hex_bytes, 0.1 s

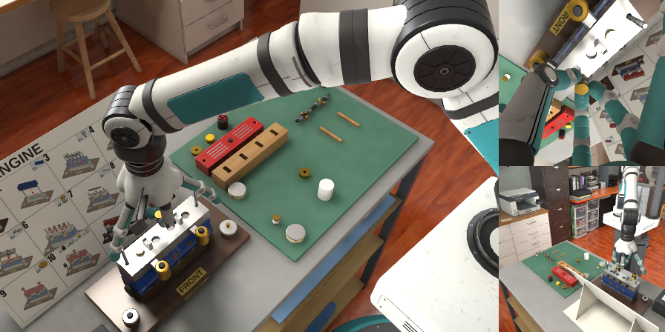R -155 745 484, 1 100 0, -57 0 82, 12, tips 0 -14 147, 101 -33 138, 8 11 147, -9 12 147, -101 -33 138. Base. Camera 951, 1 78 63, 100 -1 0

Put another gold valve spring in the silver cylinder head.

83580A88E7FF8007EEFFF800800800800800800800800800800800800800800800800800800
